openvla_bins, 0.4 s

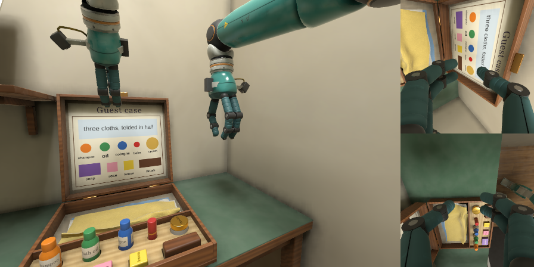R 56 -5 429, 2 99 12, 44 10 -89, 40, tips 0 -29 146, 12 28 147, -12 28 147. L -216 -92 402, -23 72 66, -31 -69 65, 30, tips 0 24 145, 12 -23 147, -12 -23 147. Base. Head 0 7. Camera 279, 0 -99 -12

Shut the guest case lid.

128 128 128 128 128 128 80 128 128 128 128 128 128 128 128 128 118 96 157 144 127 134 60 128 128 128 128 128 128 128 128 128 128 128 128 128 128
